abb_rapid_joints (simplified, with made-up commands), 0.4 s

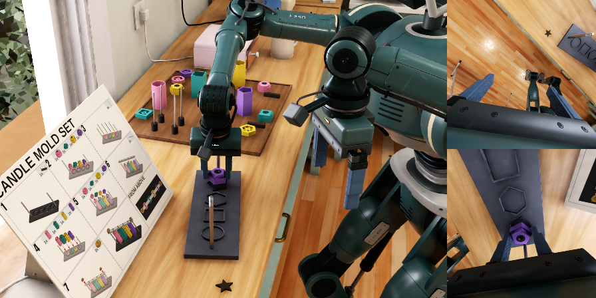R joints 101 15 -111 85 -78 84 -7, 473 -71 50, -5 -17 -98, 96 -28 0, 41. L joints 150 63 -125 105 -61 103 -143, 381 336 284, 0 0 -100, 0 -100 0, 110. Torso joints 369. Base. Camera 733 1017 786, -21 -83 -51, -97 24 0
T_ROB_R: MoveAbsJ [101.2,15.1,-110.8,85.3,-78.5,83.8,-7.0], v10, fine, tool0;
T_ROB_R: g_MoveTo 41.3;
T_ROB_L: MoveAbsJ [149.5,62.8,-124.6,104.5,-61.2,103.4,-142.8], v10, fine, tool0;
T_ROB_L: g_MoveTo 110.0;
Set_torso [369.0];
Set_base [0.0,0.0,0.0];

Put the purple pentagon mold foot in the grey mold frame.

T_ROB_R: MoveAbsJ [99.9,15.0,-111.2,84.8,-79.3,82.6,-7.2], v30, fine, tool0;
T_ROB_R: g_MoveTo 30.4;
